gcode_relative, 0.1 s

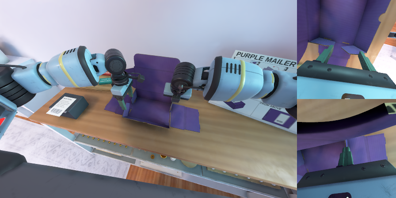R 566 -76 80, 34 -3 -94, -12 -99 -1, 0. L 515 159 93, -1 -6 -100, -99 12 0, 79. Base. Head 8 48. Camera 202 10 472, 66 9 -74, 13 -99 0

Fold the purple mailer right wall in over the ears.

T2 G91 G1 X9.1 Y-0.9 Z-1.9 A1.2 B0.0 C0.0 S69.8
